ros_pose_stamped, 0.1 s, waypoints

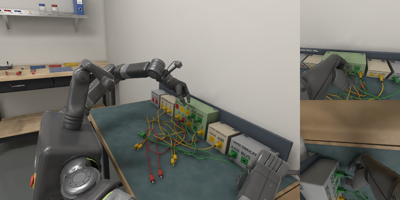R 649 -309 35, 59 75 -29, -15 -25 -96, 12, tips 15 28 124, 16 66 125, 7 44 70, -10 41 63, -22 40 57. L 616 41 202, 23 -46 -86, -89 -45 0, 14, tips 15 -26 125, 15 -67 125, 6 -43 74, -10 -40 66, -21 -39 60. Base. Camera 55 -642 531, 44 83 -35, 89 -46 2
right_pose: {position: {x: 0.6493, y: -0.3093, z: 0.0345}, orientation: {x: -0.765, y: 0.245, z: -0.206, w: 0.559}}
right_gripper: {position: 0.0116}
right_thumb: {thumb_x: 0.0146, thumb_y: 0.0282, thumb_z: 0.1242}
right_index: {index_x: 0.0155, index_y: 0.0659, index_z: 0.1250}
right_middle: {middle_x: 0.0066, middle_y: 0.0437, middle_z: 0.0700}
right_ring: {ring_x: -0.0099, ring_y: 0.0415, ring_z: 0.0634}
right_little: {little_x: -0.0219, little_y: 0.0398, little_z: 0.0569}
left_pose: {position: {x: 0.6156, y: 0.0408, z: 0.2024}, orientation: {x: 0.820, y: -0.505, z: 0.229, w: 0.141}}
left_gripper: {position: 0.0138}
left_thumb: {thumb_x: 0.0150, thumb_y: -0.0263, thumb_z: 0.1246}
left_index: {index_x: 0.0153, index_y: -0.0668, index_z: 0.1253}
left_middle: {middle_x: 0.0063, middle_y: -0.0434, middle_z: 0.0741}
left_ring: {ring_x: -0.0097, ring_y: -0.0400, ring_z: 0.0659}
left_little: {little_x: -0.0211, little_y: -0.0392, little_z: 0.0599}
base: {forward: 0.0000, left: 0.0000, turn_left: 0.000}

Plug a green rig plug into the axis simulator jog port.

right_pose: {position: {x: 0.6504, y: -0.3078, z: 0.0377}, orientation: {x: -0.912, y: 0.142, z: -0.272, w: 0.272}}
right_gripper: {position: 0.0126}
right_thumb: {thumb_x: 0.0140, thumb_y: 0.0280, thumb_z: 0.1243}
right_index: {index_x: 0.0154, index_y: 0.0663, index_z: 0.1250}
right_middle: {middle_x: 0.0066, middle_y: 0.0437, middle_z: 0.0718}
right_ring: {ring_x: -0.0099, ring_y: 0.0409, ring_z: 0.0650}
right_little: {little_x: -0.0208, little_y: 0.0396, little_z: 0.0589}
left_pose: {position: {x: 0.6160, y: 0.0418, z: 0.2024}, orientation: {x: 0.822, y: -0.501, z: 0.231, w: 0.141}}
left_gripper: {position: 0.0147}
left_thumb: {thumb_x: 0.0154, thumb_y: -0.0260, thumb_z: 0.1245}
left_index: {index_x: 0.0150, index_y: -0.0674, index_z: 0.1253}
left_middle: {middle_x: 0.0062, middle_y: -0.0434, middle_z: 0.0742}
left_little: {little_x: -0.0213, little_y: -0.0397, little_z: 0.0593}
base: {forward: -0.0001, left: -0.0007, turn_left: 0.000}
